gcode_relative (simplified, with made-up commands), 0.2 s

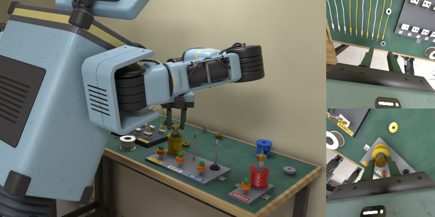R 436 -87 112, 0 0 -100, 82 -57 0, 37. L 360 365 161, -1 0 -100, 0 -100 0, 39. Base. Camera -593 -968 605, 70 64 -30, 68 -73 3

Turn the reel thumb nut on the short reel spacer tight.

T1 G91 G1 X0.0 Y0.0 Z0.0 A0.0 B0.0 C0.3 S0.0
